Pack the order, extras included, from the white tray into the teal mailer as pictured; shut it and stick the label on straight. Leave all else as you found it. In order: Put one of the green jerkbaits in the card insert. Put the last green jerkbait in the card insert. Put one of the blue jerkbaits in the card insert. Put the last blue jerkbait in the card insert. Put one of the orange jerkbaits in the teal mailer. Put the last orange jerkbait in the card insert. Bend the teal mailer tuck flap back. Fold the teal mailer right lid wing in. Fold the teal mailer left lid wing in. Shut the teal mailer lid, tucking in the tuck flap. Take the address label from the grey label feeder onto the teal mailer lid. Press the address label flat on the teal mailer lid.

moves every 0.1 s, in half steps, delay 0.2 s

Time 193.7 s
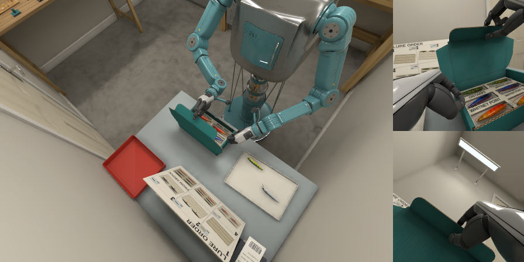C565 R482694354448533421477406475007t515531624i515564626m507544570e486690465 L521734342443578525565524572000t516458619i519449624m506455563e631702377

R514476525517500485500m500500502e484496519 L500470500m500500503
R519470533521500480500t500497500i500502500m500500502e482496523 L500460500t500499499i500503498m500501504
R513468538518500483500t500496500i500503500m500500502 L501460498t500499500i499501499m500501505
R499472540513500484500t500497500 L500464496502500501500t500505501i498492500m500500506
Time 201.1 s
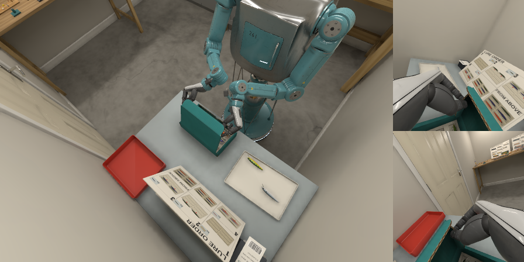C565 R468708380457545422417513554000t516540624i516553626m506544563e506704472 L514708338427546450439487578000t516462624i517448626m507455563e601706391

R530534521496480509500 L517532533490520504500e562508495
R530542523497480512500 L520538532486520503500
R530548523497480514500 L520544532486520503500
R526548521497482512500 L518542529488520502500
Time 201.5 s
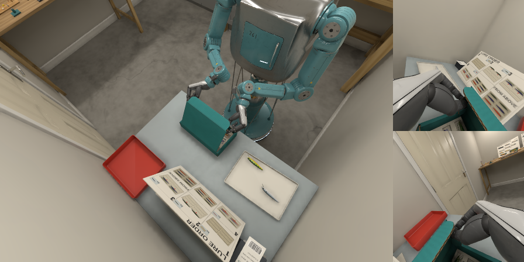C565 R473713386461538416411506545000t516540624i517553626m506544563e506706485 L519714344421539453447494585000t516462624i517448626m507455563e614708391

R519542516499482508500 L515536521491518501500
R510526513500484504500 L511520509496516500500
R503514510502486501500t501519492i503479490 L508508501498514499500
Rt501507498i501493498 L504500500500510500500
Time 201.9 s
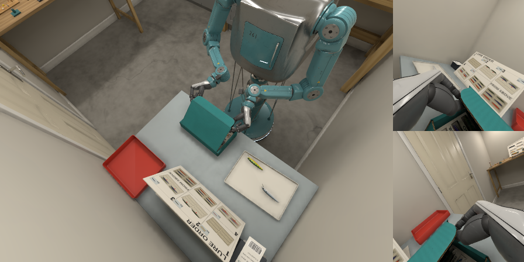C565 R476719391466533412406500535000t516539624i517553626m506544563e504705494 L524720347416534459456500590000t516462624i517448626m507455563e624708391

R504506501501494496500t501500500i500501500
R504506500t501499500i500502500
Rt500498500i500502500
Rt499498499i499503500
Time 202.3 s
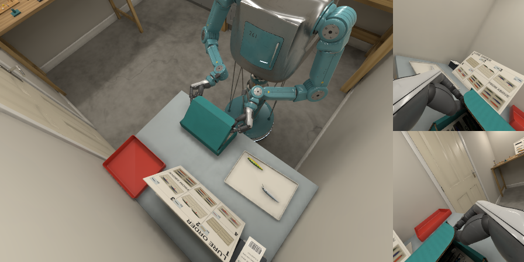C565 R476719391470533411405500532000t517538625i517554626m506544563e503705496 L525720346414534461459501591000t515462624i517449626m507455563e626707389

Rt499495499i499508499m500500502
Rt499490499i498514498m500499506
Rt499492500i498514496m500498507
Rt499496500i497512496m500500505
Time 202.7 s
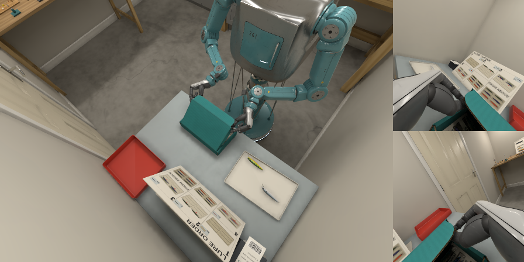C565 R476720391470534411405500532005t516533624i517561626m506544565e503705496 L525720347414534461459500591000t515462624i517449625m507455563e626707389

R501502503i499503500m500501504e493498501
R515502517i500496502m500501503e499498513
R528502531t500501500e508500527
R536502538i500494501m500500502e514500534
